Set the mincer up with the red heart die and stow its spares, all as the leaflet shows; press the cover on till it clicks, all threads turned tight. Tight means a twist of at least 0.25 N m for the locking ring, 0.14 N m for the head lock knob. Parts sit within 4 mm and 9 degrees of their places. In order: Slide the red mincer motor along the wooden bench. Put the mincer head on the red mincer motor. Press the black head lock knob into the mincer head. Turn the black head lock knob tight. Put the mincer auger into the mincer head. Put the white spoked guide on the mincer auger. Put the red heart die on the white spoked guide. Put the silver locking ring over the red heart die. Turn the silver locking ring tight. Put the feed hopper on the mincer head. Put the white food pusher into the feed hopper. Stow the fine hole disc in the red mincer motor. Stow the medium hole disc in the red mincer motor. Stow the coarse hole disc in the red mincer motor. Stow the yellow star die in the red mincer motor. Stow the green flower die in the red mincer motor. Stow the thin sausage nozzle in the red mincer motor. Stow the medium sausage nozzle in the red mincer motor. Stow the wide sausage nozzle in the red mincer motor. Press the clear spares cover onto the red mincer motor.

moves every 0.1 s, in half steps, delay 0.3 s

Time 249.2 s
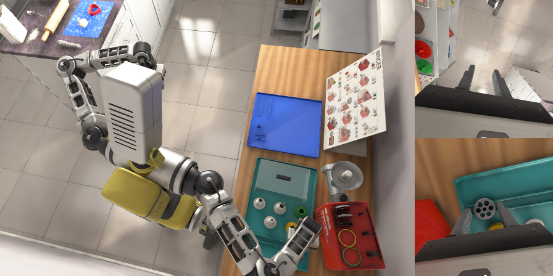C565 R567798268495597475403500522058e523703245 L426738432500600500401500517040e355690422

R500500500
R500500500500500500460
R500500500500500500460
R500500500500500500460
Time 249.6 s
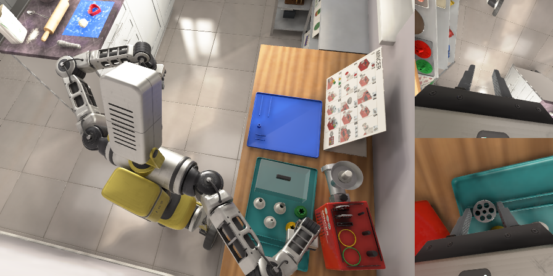C565 R566801267495597475402500522058e524704246 L426739432500600500401500517040e355690422

R500500500500500500490
R500500500500500500490
R500500500500500500490
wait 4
R500476500
R500448500
R502424501503500499500e467478485
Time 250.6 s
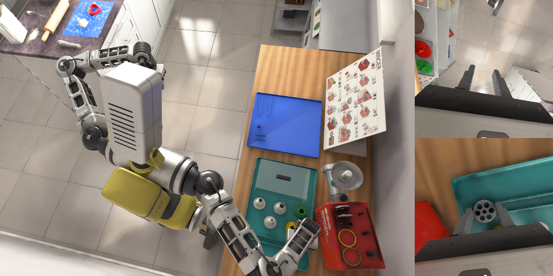C565 R566801267495597475402500522050e524704246 L426739432500600500401500517040e355690422

R505412502506498501500e460480482
R512404503511498500500e461480485
R521402507518496499500e464486486
R530406511527496499500e472496490
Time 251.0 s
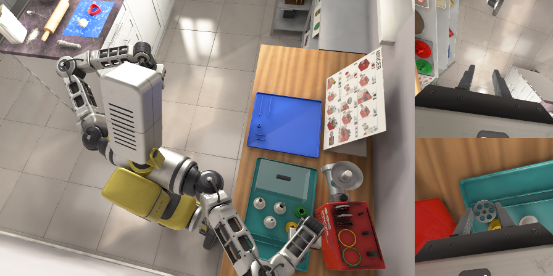C565 R567791267495597476402501522050e520700244 L426739432500600500401500517040e355691422

R540410513534494498500e480506491
R549414518544490495500e492520494
R560420522553490495500e512536499
R565436527559488496500e528544506
